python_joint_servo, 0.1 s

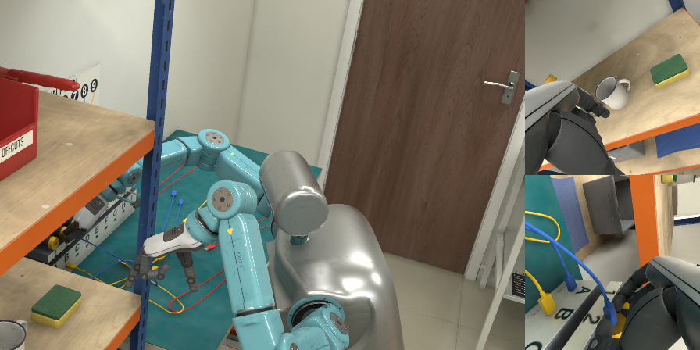R joints 131 45 -105 91 92 -43 -35, 710 -201 910, 55 -21 -81, 31 95 -3, 8, tips 21 31 107, 18 63 108, 6 45 64. L joints 149 55 -66 99 95 -115 45, 475 299 1151, 0 0 -100, -100 0 0, 72, tips 15 12 123, 16 -105 124, 6 -44 74. Torso joints 105. Base. Camera 495 1349 1938, -14 -88 -46, -99 9 14
right.servo_j([2.279, 0.787, -1.835, 1.587, 1.603, -0.743, -0.616])
right.gripper.move(0.008)
right.move_thumb(0.021, 0.031, 0.107)
right.move_index(0.018, 0.063, 0.108)
right.move_middle(0.006, 0.045, 0.064)
left.servo_j([2.598, 0.958, -1.151, 1.722, 1.662, -2.008, 0.788])
left.gripper.move(0.072)
left.move_thumb(0.015, 0.012, 0.123)
left.move_index(0.016, -0.105, 0.124)
left.move_middle(0.006, -0.044, 0.074)
torso.move(0.105)
base.move(0.000, 0.000, 0.000)

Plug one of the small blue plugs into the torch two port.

right.servo_j([2.279, 0.787, -1.835, 1.588, 1.604, -0.742, -0.617])
right.gripper.move(0.010)
right.move_thumb(0.018, 0.030, 0.107)
right.move_index(0.017, 0.066, 0.108)
right.move_middle(0.006, 0.045, 0.070)
left.move_index(0.016, -0.106, 0.124)
